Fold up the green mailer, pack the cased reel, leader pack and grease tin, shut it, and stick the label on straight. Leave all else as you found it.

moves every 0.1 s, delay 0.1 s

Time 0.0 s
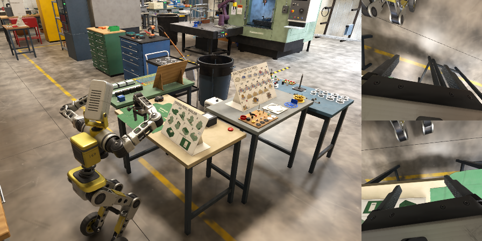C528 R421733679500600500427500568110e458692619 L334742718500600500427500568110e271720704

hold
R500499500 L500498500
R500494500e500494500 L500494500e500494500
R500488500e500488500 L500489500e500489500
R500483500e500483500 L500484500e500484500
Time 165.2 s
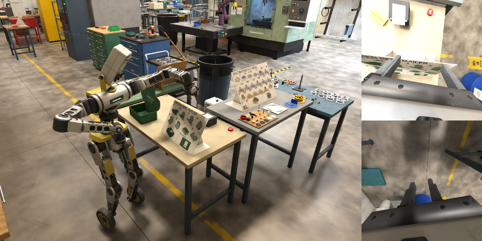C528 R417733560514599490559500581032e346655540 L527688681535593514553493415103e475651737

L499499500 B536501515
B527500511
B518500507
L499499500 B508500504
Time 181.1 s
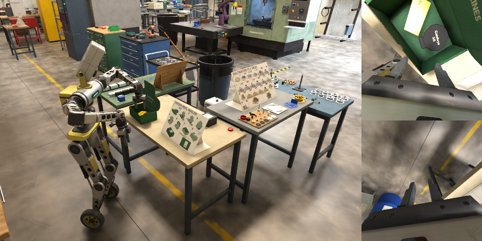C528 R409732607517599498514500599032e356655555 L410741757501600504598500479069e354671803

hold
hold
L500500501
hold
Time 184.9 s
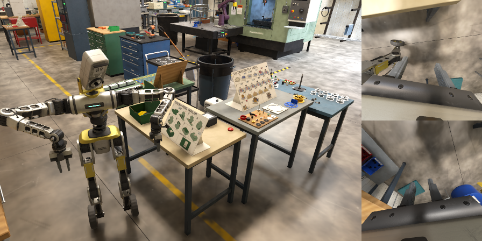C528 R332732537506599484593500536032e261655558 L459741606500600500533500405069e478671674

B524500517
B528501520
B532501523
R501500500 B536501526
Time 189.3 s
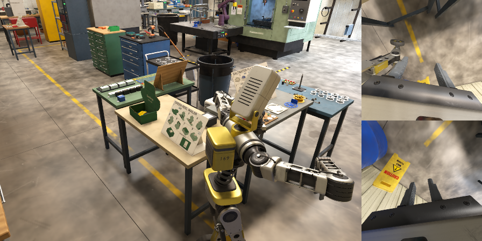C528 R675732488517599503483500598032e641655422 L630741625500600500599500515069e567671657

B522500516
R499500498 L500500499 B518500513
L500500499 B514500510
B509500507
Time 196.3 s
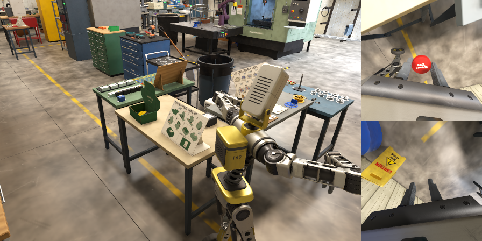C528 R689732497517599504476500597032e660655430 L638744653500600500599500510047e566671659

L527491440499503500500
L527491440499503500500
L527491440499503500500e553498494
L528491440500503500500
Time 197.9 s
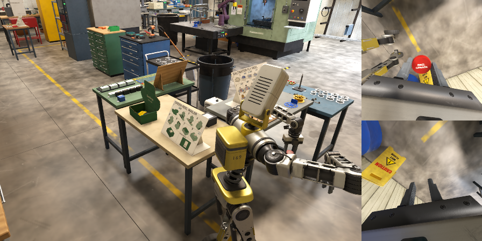C528 R689732497517599504476500597032e660655430 L672734581500600500600500497047e630671639

hold
B499500499
B491500492
B476500478
R498499499 B461501463
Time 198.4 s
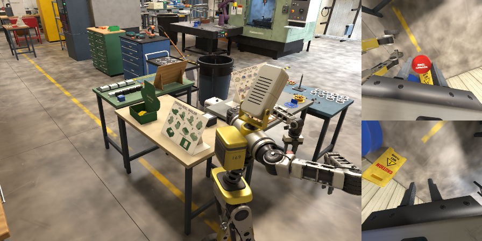C528 R687733495516599504478500598032e658655429 L671734579500600500600500496047e629671638

B450502454
R498499499 L499499499500501500500 B448503452
B453502456
B465501467
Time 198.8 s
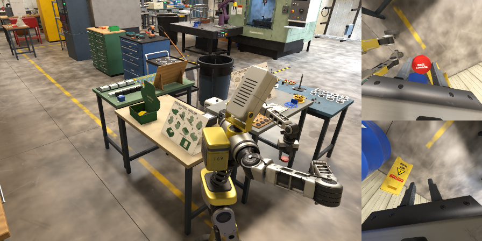C528 R661732477517599502491500600032e626655416 L656733562500600500598500482047e624671627

B481500482
R503501501 L501501501 B494500494
B498500499
B495501498
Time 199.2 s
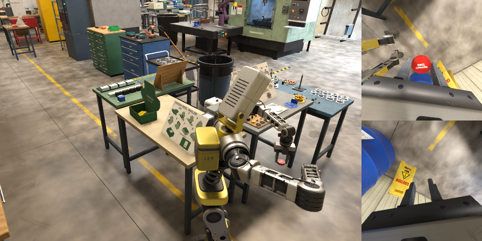C528 R651732472517598501496500600032e608655411 L651734557500600500597500477047e620671622

L499499500 B490500494
B485500492
B481500490
B478500488
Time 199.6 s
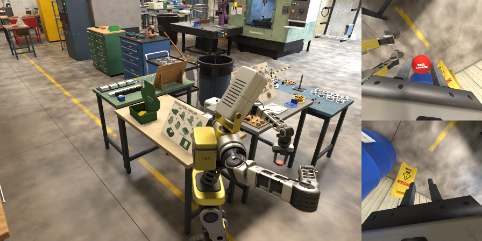C528 R646732470517599501498500600032e603655411 L647734555500600500597500475047e618671621

B475500486
B471501485
B467501483
B464501481
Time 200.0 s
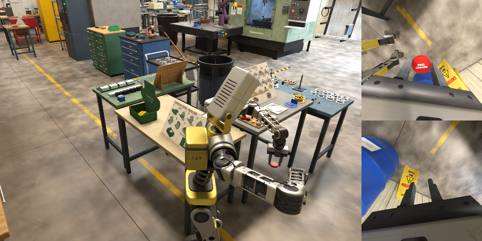C528 R632733466517599500502500600032e588655408 L637734551500600500596500471047e611671618

B462500479
R499500499 L500500499 B459501477
B456501476
B452501474
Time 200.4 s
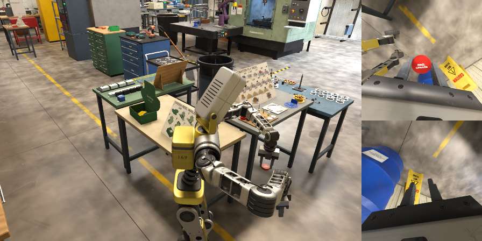C528 R611733460517599499508500600032e565655406 L621734545500600500594500465047e601671614

B449501473
R500500500 B447502471
B445502470
B442502468
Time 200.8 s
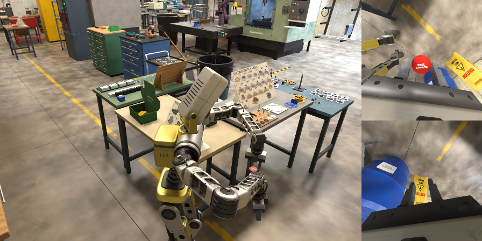C528 R584732456517599497516500599032e534655405 L601734539500600500591500458047e587671610

B439501467
B437502466
B435502465
B433502463
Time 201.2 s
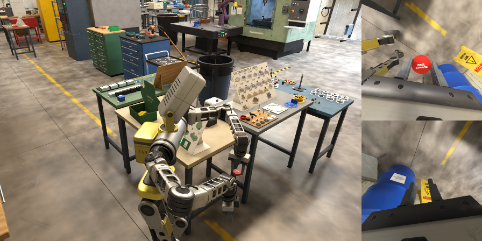C528 R550732453517599496526500597032e497655407 L576734534500600500586500449047e569671606

B431502462
B430503462
B428503461
B427503460
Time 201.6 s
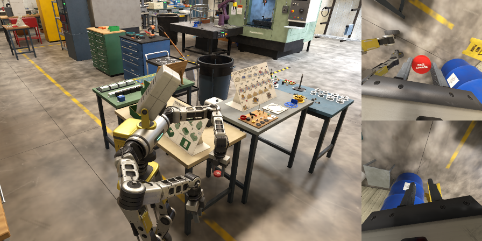C528 R513732453516599494537500593032e455655414 L547734531500600500580500439047e549671603

B426502460
B425502459
R500500500 B423503459
L500499500 B423503458
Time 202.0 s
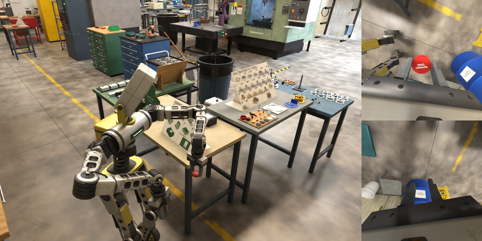C528 R473733459515599492548500588032e411655427 L516734532500600500572500430047e527671603

B422503458
B422503458
B422503458
B422503457
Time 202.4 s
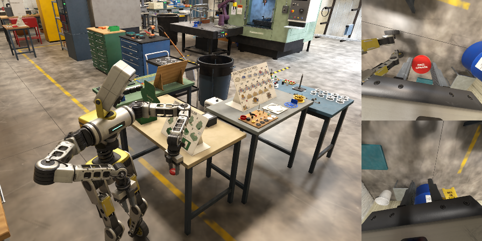C528 R432733470514599490558500581032e366655446 L484733537500600500562500422047e503671606

B422503457
B423503458
B423503459
B423503459
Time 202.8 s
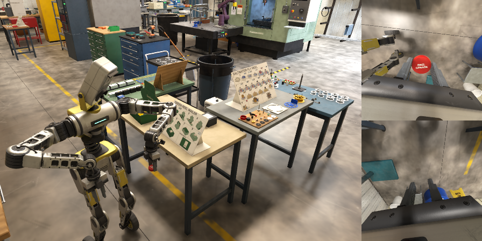C528 R392732486513599489568500573032e324655470 L453733546500600500552500415047e481671612

B424503459
B426503459
B427503460
B428503461
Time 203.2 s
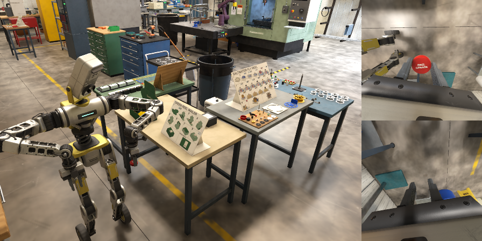C528 R357732506511599487577500564032e287655499 L424733558500600500541500409047e460671621

B429502462
B431502462
B433502463
B435502464
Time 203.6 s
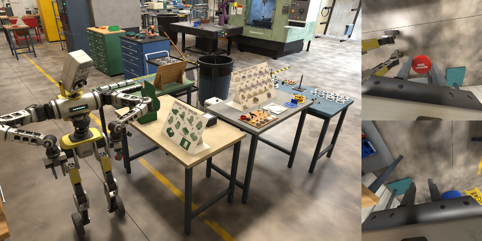C528 R326732528510599486583500555032e256655530 L399733573500600500531500405047e441671631

B437502466
B439502467
B441502468
B444502470
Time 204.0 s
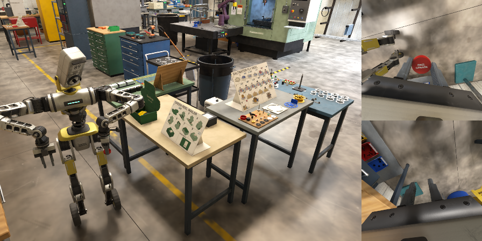C528 R301732551508599485589500546032e231655560 L378733588500600500521500402047e426671642

B447501471
B449501473
B452501474
B455501475
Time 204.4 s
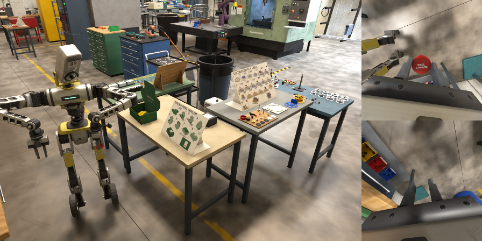C528 R281733572507599484592500539032e212655588 L361733602500600500513500401047e413671652

B458501477
B461501479
B464501481
B468501482
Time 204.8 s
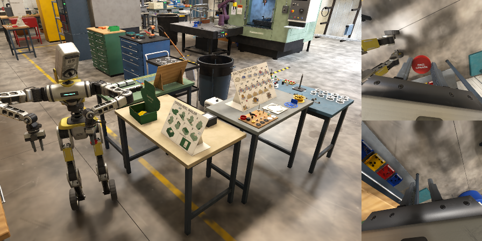C528 R268732590506599484595500533032e199655611 L349733615500600500506500400047e404671661

R501500499 L501501500 B471500484
B475500486
B478500488
B481500490
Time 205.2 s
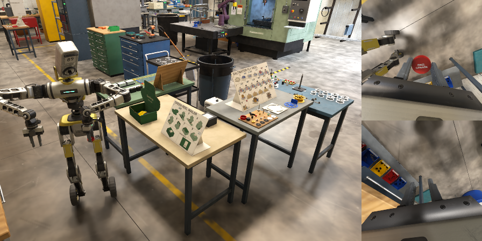C528 R259732602505599484596500528032e191655627 L342734623500600500501500400047e398671668

B485500492
B489500494
B492500496
hold
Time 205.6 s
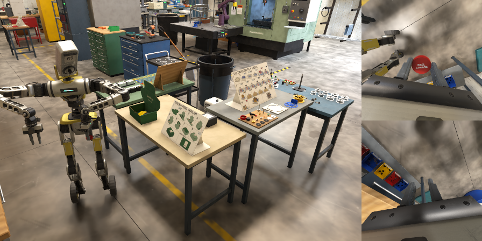C528 R255732609505599483597500526032e187655636 L338734628500600500499500400047e395671671

B499500501
B501500505
B501500510
B502500516
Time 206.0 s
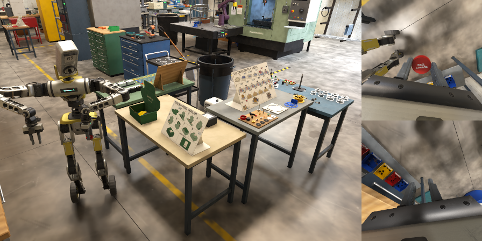C528 R256732609505599484596500527032e187655637 L339734629500600500500500400047e395671673

B503500522
R501500500 L501500500500499500500 B503500528
B504500533
B505500538
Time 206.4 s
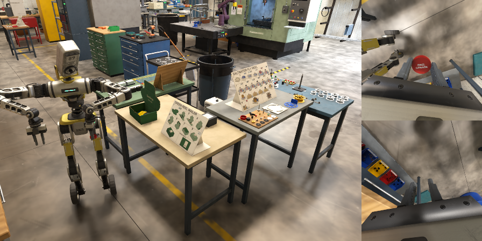C528 R264732606506599484594500533032e193655630 L346734632500600500508500400047e398671679

B506501544
L500500500 B506501549
R501500500 B506500553
B507500557
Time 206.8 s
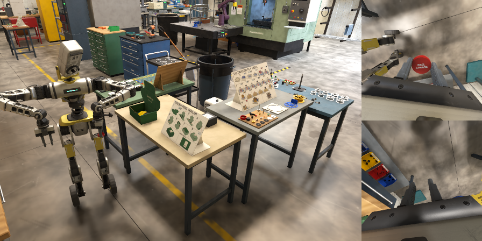C528 R281732602508599485589500546032e206655617 L358734639500600500521500402047e404671691

B508500562
L501500500 B508501566
B508501569
B509501573
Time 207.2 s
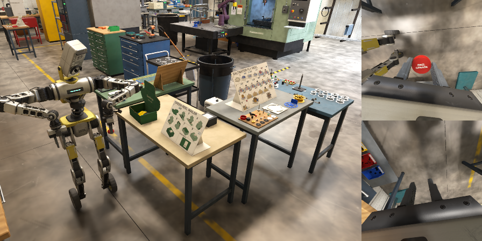C528 R304733601511599487579500562032e227655602 L373734651500600500539500408047e408671711

B510500576
L500500500 B510500579
B510501581
B510501583
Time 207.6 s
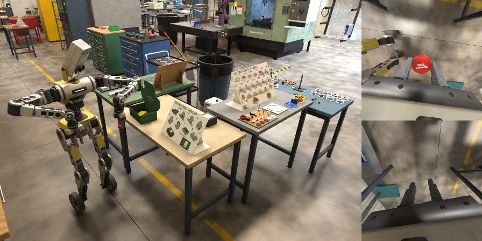C528 R332733605513599490563500578032e256655588 L388734669500600500559500419047e408671735

R501500501 B510501584
B510501586
B511501587
B511501588
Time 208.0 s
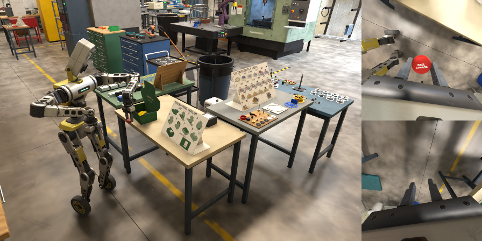C528 R361733617516599493541500591032e292655582 L399733693500600500577500436047e402671762

B511501588
B511501588
B511501587
B510501586
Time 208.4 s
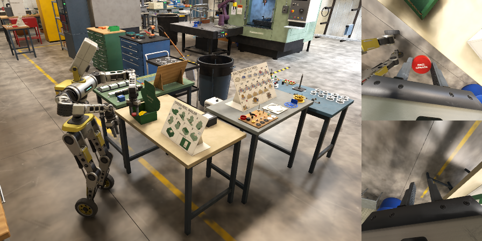C528 R388733636517599497516500599032e329655585 L404733720500600500591500459047e390671787

B510501585
B510500583
B510500581
B510501579
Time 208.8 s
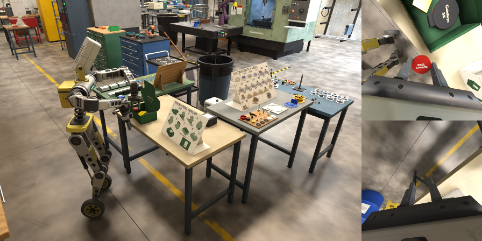C528 R407733661517599502491500600032e364655596 L402733746500600500598500483047e371671807

B510501576
B509501573
B508500569
B508500566
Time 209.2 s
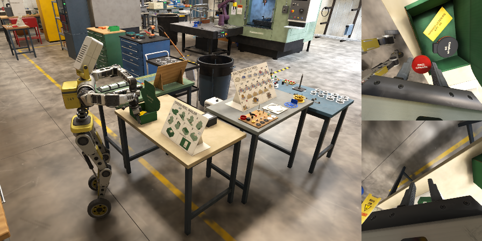C528 R419733686516599505469500595032e391655614 L395734768500600500600500505047e351671821

B508500562
R500500499 B507501558
B507501553
B506500548
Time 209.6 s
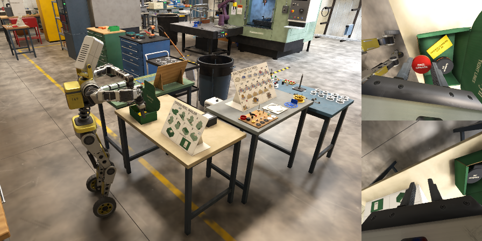C528 R424733708515599508453500588032e410655633 L386734784500600500597500523047e332671829

B505500544
L501500499 B505500539
B504500533
B504500528
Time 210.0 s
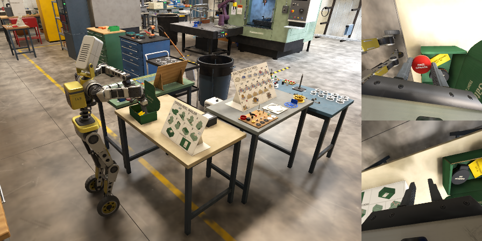C528 R425732723514599510442500581032e422655648 L378733794500600500594500535047e318671832

R500500499 B503500522
B502500517
R500500499 B501500511
B501500506
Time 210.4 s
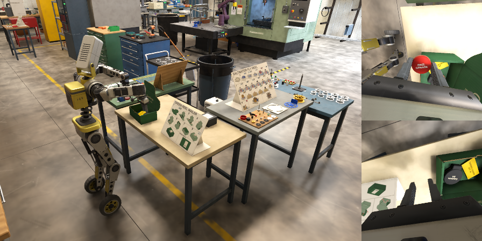C528 R425733731513599511437500578032e427655657 L373734799500600500591500541047e310671833

L501500499
hold
L500500500
hold
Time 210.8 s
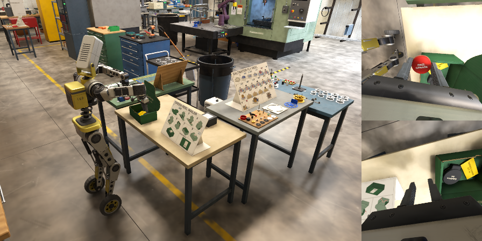C528 R425732732513599511436500577032e427655658 L373734799500600500591500541047e310671833

hold
hold
L520508494500507500500
L540516488500513500500
L549520484500516500500
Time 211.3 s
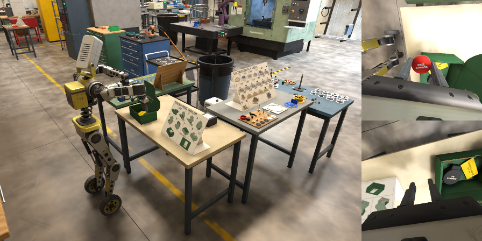C528 R424732732513599511436500577032e427655658 L376735799500600500593500538047e312672832

L549520484500516500500
L548519484500517499500
L545518485501516499500
L529512490501510499500
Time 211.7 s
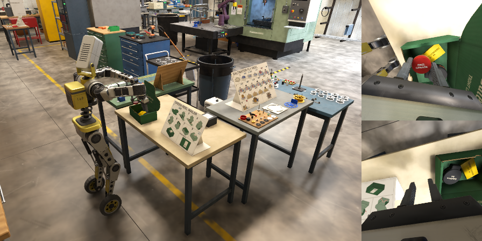C528 R425732732513599511436500577032e427655658 L396743793499600500599501515047e331677821

L511504497
hold
L500500500
hold
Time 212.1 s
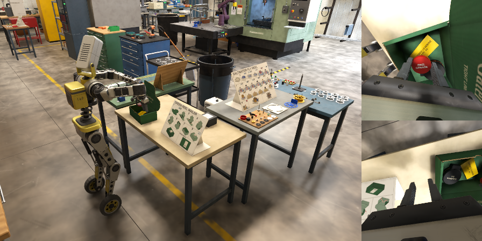C528 R425732732513599511436500577032e427655658 L404746790500600501600500506047e337679816

hold
L500519501e500507498
L500538502e501515495
L499547502
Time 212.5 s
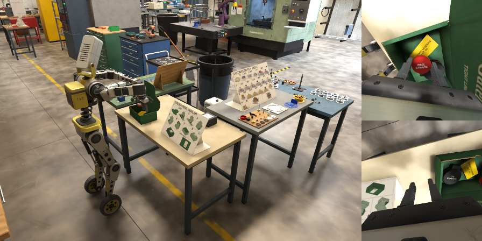C528 R425732732513599511436500577032e427655658 L404749790500600500600500506047e338680815

L499544502
L500533500
L500519500
L500508500
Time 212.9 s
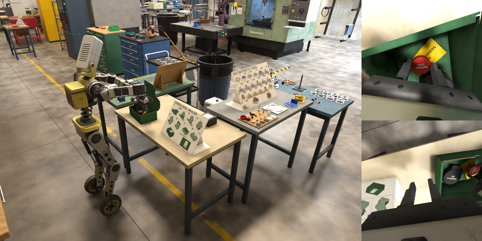C528 R425732732513599511436500577032e427655658 L404767791500600500600500506047e339689812

hold
hold
R509496504505489499520 L500499500500500500513
R518491508510478498500
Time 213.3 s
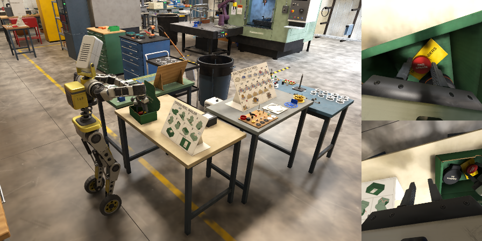C528 R425732732513599511436500577032e427655658 L404769791500600501600500506047e339691811

R522489509513474498500
R522489510513474497500 L500496500
R522489511513473497500 L500473500
R521489510512473497500 L500447501499500500500
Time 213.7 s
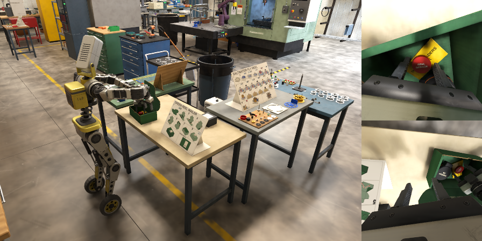C528 R433728735508595531414491550052e425659648 L404768791500600501600500506060e338690812

R521489510512473497500 L497435504498499500500e493464517
R522489510513473497500 L492437508496497499500
R522490510513473497500 L483445518490492497500
R521490510513473497500e505504510 L473454529484488495500
